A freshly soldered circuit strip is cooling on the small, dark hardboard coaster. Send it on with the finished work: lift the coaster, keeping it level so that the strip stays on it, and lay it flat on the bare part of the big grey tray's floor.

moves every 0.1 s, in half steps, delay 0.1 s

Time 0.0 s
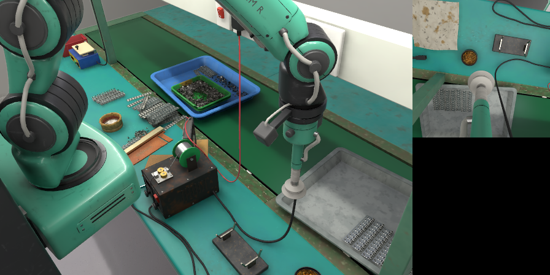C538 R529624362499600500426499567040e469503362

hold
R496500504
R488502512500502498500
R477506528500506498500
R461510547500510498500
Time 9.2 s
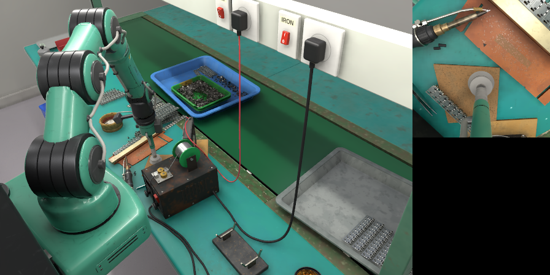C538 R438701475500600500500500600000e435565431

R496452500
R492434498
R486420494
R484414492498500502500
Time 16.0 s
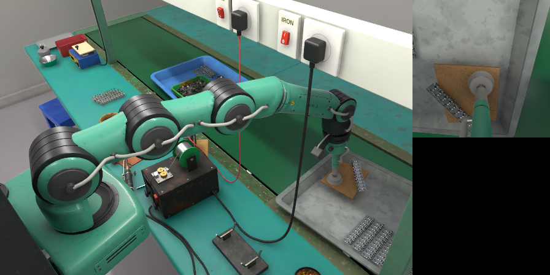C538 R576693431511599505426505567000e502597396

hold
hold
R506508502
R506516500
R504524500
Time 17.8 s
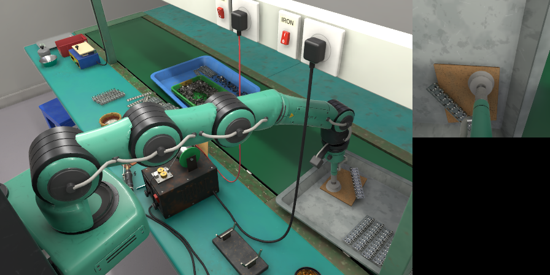C538 R576700431512599505426505567040e502605396

R500494498
R496488498
R498484498
R498480498
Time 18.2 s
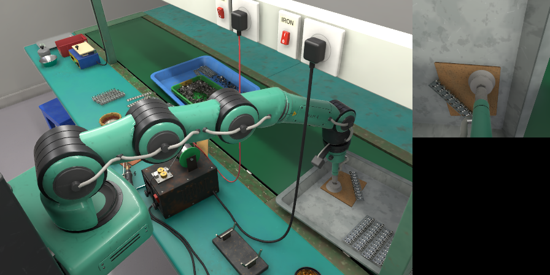C538 R577701431512599505426505567040e502602396

R492468494498500502500
R480462488498500506500
R460470479496500512500
R441482467492500514500
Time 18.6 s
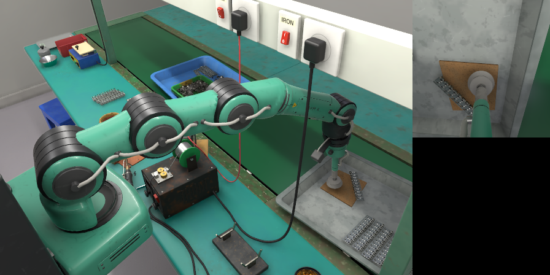C538 R575695430510599504426505567040e502595396

R423488460492498514500
R409486456496498510500
R401478458498500506500
R399466464
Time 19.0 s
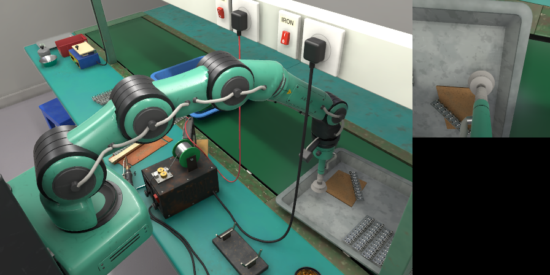C538 R560692423501600501425501566040e499578394

R405460474
R414460480
R436468487
R460478491
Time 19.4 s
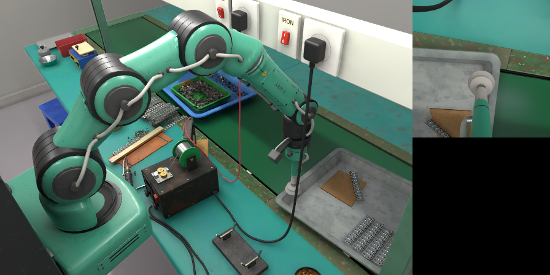C538 R541684417501600500425501566040e489559392

R482490494
hold
hold
R500498498
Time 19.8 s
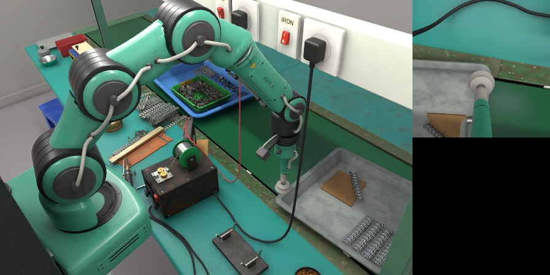C538 R536682416500600500425500566040e486555391

hold
hold
hold
hold
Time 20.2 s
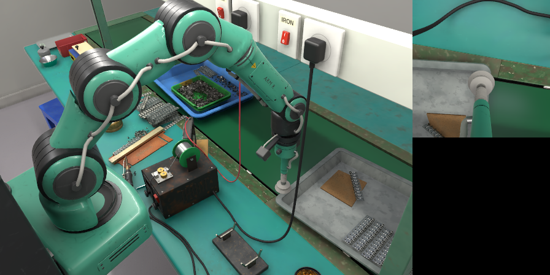C538 R536682416500600500425500566040e486555391

hold
hold
hold
hold
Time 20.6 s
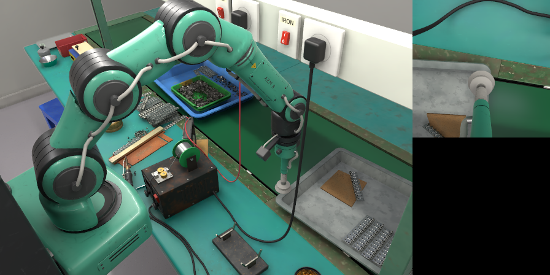C538 R536682416500600500425500566040e486555391

done
